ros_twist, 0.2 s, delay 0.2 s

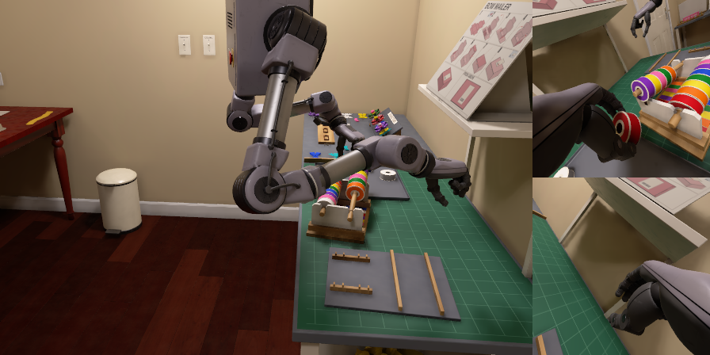R 410 -310 217, 42 0 -91, 88 25 41, 30, tips 15 24 124, 22 69 125, 5 69 126, -11 40 66, -27 38 59. L 342 195 125, -1 -29 -96, -61 76 -22, 52, tips 15 -13 124, 23 -80 125, 5 -80 125, -12 -43 56, -28 -40 51. Base. Camera -200 -1217 670, 16 91 -38, 99 -17 0

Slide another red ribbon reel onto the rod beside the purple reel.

right_twist: {linear: {x: 0.000, y: 0.000, z: 0.000}, angular: {x: 0.00, y: 0.00, z: 0.00}}
right_gripper: {position: 0.030}
right_thumb: {thumb_x: 0.000, thumb_y: 0.000, thumb_z: 0.000}
right_index: {index_x: 0.000, index_y: 0.000, index_z: 0.000}
right_middle: {middle_x: 0.000, middle_y: 0.000, middle_z: 0.000}
right_ring: {ring_x: 0.000, ring_y: 0.000, ring_z: 0.000}
right_little: {little_x: 0.000, little_y: 0.000, little_z: 0.000}
left_twist: {linear: {x: 0.023, y: -0.048, z: 0.018}, angular: {x: -0.53, y: 0.43, z: 0.13}}
left_gripper: {position: 0.037}
left_thumb: {thumb_x: 0.000, thumb_y: 0.000, thumb_z: 0.000}
left_index: {index_x: 0.000, index_y: 0.000, index_z: 0.000}
left_middle: {middle_x: 0.000, middle_y: 0.000, middle_z: 0.000}
left_ring: {ring_x: 0.000, ring_y: 0.000, ring_z: 0.000}
left_little: {little_x: 0.000, little_y: 0.000, little_z: 0.000}
cmd_vel: {linear: {x: 0.000, y: 0.000}, angular: {z: 0.00}}
